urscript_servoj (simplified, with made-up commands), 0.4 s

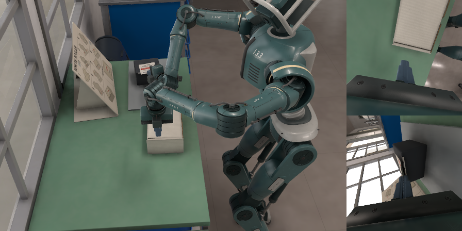R joints 97 16 -132 93 -127 110 57, 526 -268 948, 40 -87 -30, -11 28 -95, 0. L joints 106 45 -107 94 107 -77 -45, 495 198 996, 0 -15 -99, -100 1 0, 0. Torso joints 402. Base. Camera 462 1377 2044, -2 -77 -64, -100 5 -3
right: servoj([1.6982, 0.2763, -2.3067, 1.6149, -2.2134, 1.9183, 0.9965])
right: rq_move(255)
left: servoj([1.8439, 0.7785, -1.8735, 1.6397, 1.8589, -1.3448, -0.7827])
left: rq_move(255)
set_torso([0.402])
set_base([0.000, 0.000, 0.0000])

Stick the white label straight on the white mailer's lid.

right: servoj([1.7822, 0.2706, -2.2432, 1.6882, -2.1479, 1.9904, 0.9700])
left: servoj([1.8442, 0.7779, -1.8733, 1.6388, 1.8592, -1.3449, -0.7829])
set_base([0.000, 0.000, -0.0002])
